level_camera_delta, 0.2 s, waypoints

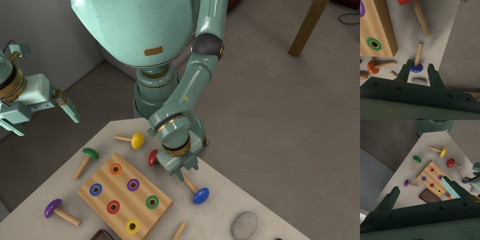R -311 413 241, 0 100 0, 97 0 25, 110. L -8 624 193, 17 96 -22, 78 1 62, 42. Camera 1514, -4 86 50, 100 5 0

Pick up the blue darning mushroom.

R500500500 L502517495
